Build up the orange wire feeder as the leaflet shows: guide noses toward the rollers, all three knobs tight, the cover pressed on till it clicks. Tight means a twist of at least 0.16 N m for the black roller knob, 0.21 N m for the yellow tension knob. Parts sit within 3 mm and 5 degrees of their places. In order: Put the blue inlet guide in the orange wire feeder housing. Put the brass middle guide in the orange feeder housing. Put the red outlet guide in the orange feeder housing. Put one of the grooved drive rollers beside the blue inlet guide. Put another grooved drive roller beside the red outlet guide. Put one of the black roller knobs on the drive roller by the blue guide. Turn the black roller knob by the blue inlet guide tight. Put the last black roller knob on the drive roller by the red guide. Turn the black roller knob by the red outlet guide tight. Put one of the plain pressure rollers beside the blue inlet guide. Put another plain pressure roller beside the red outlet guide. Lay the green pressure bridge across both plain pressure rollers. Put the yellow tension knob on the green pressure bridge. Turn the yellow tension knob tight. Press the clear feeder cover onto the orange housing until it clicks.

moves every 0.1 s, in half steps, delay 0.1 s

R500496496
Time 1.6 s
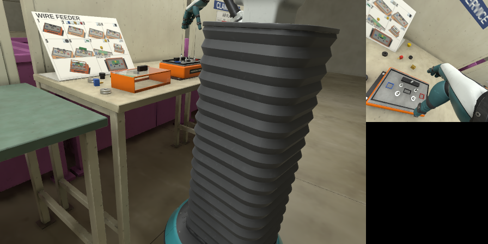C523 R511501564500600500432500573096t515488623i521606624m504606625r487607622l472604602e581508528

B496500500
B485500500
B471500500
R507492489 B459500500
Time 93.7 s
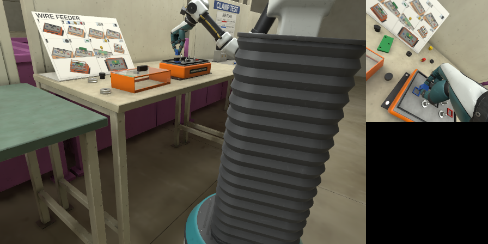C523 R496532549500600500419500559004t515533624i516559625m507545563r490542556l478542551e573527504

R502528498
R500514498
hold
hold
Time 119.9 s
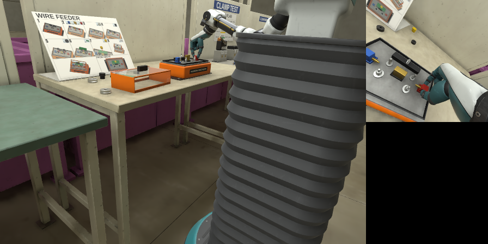C523 R521537583499600500421500562008t515530624i516561625m507545563r490543556l478542550e587510507

R500454498t500479500i499523500m500501504r501496504l501498505
R500436504500508500500t500483500i499519500m500499504r500499505l500499504
R499432510500516500500m500500506r500499503l501499505
R499452512500518500500m500500506r500501504l501499504
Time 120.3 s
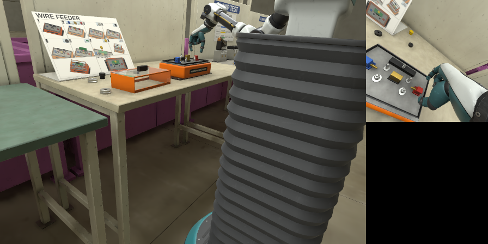C523 R521526584499600500425499566037t515511624i515583625m507545568r490541561l478540555e585507510

R497478512500514500500m500499505
R499492506500510498500m500499504r500501503l500500502
R500494500r500500502l500500502
hold
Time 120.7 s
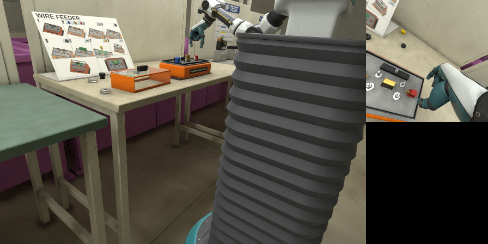C523 R521524586500600500430500571038t515510624i515583625m507544574r490541565l479539560e583505510

Rr500499501
Rr500499501
B500502501
B502509505
B503520511
B505531518
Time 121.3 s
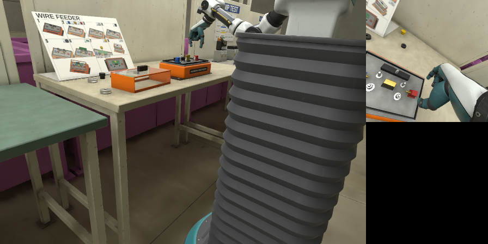C523 R518524584500600500429500571038t515510624i515583625m507544574r490540566l479539560e578506507

B506540523
B508548527
B509555532
B509561535
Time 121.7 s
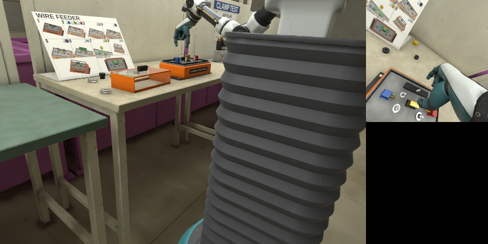C523 R492524565500600500424500565038t515510624i515583625m507544574r490540566l479539560e556506492

B509565537
B510566538
B510567539
B509566538
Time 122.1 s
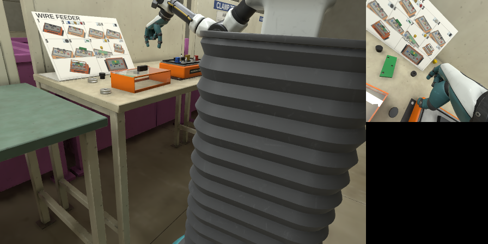C523 R452524529500600500417500555038t515510624i515583625m507544574r490540566l479539560e528506468

B509563536
B508558534
B508552530
B507544526
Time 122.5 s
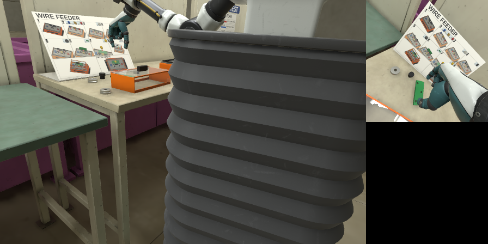C523 R423524497500600500411500546038t515510624i515583625m507544574r490540566l479539560e506506445

B506535520
B504526515
B502515509
hold
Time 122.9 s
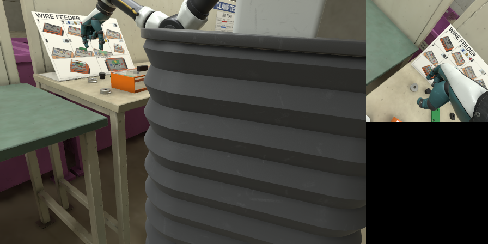C523 R411524481500600500409500542038t515510624i515583625m507544574r490540566l479539560e496505433

hold
hold
hold
hold
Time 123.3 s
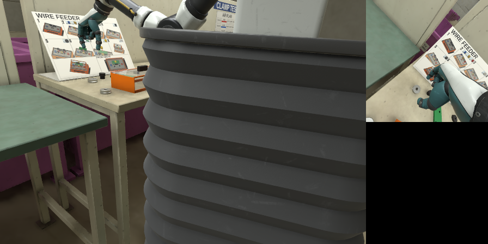C523 R412524482500600500409500542038t515510624i515583625m507544574r490540566l479539560e496505433

hold
hold
hold
hold
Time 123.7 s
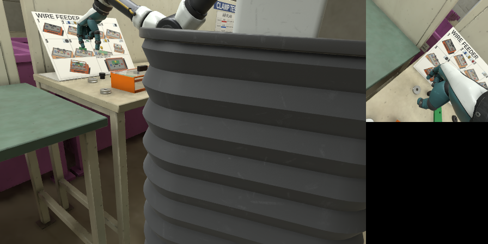C523 R411524481500600500409500542038t515510624i515583625m507544574r490540566l479539560e495505432

hold
R498512504500508500500
R495528512500516500500
R490548519500526500500
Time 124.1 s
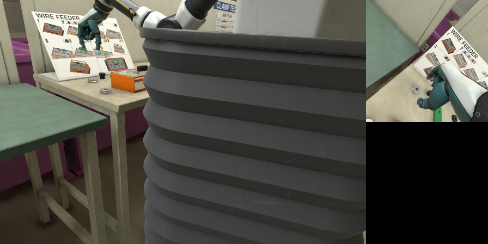C523 R410527483500600500412500547038t515510624i515583625m507544574r490540566l479539560e495506432

R490560527502534500500
R487566529502538500500
R490562527502534500500
R492550521500528500500
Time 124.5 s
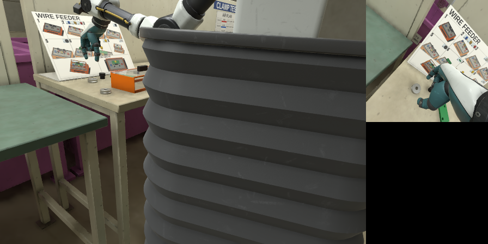C523 R408541489500600500426501567038t515510624i515583625m507544574r490540566l479539560e491505428

R495534516502520500500
R497516508502512502500
hold
hold
